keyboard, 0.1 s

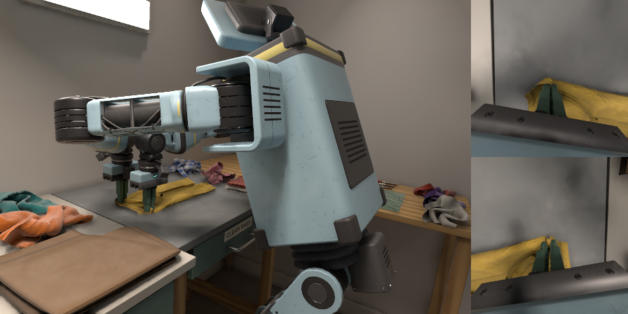R -246 356 898, 0 100 -1, -54 -1 -84, 6. L -355 356 966, 0 100 0, 53 0 85, 3. Base. Camera 1192, 1 19 98, 100 -7 0

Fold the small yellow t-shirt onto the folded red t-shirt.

R> x1 L> d1 f1
